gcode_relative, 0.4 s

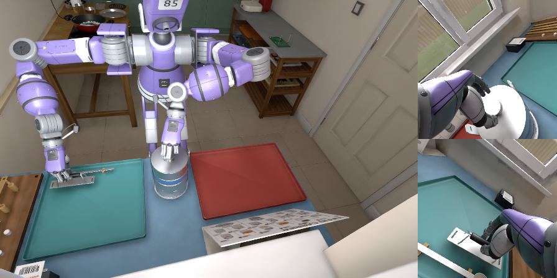R 407 -424 83, -1 0 -100, 100 1 -1, 11, tips 15 33 124, 24 58 126, 6 59 125, -10 41 58. L 466 -18 241, 1 0 -100, -95 30 -1, 54, tips 15 -12 124, 24 -81 125, 6 -81 126, -10 -40 66. Base. Camera 990 -50 879, -65 22 -73, 22 97 10

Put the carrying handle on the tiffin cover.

T1 G91 G1 X16.2 Y58.9 Z70.4 A0.0 B-0.1 C-0.3 S0.0
T2 G91 G1 X25.3 Y45.0 Z19.8 A0.0 B0.4 C-14.5 S54.0
